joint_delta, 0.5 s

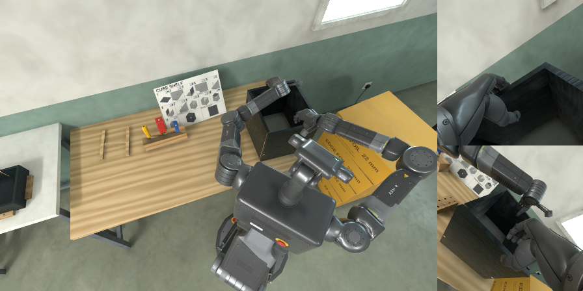R joints 110 20 -106 104 72 -41 39, 466 75 1095, 18 5 -98, 54 83 14, 39, tips 15 19 124, 21 74 126, 4 74 125, -12 75 122, -27 77 109. L joints 65 27 -51 68 15 -77 72, 697 296 1024, 28 2 -96, -73 -65 -22, 47, tips 15 -16 124, 21 -77 125, 4 -77 125, -13 -78 121, -27 -80 109. Torso joints 359. Base. Camera -311 57 2033, 43 28 -86, 52 -85 -2

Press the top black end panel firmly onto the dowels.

R401661517662120559561501t500500500i500500500m500500500r500500500l500500500 L515462495446481526509499t500500500i500500500m500500500r500500500l500501500 B500500500
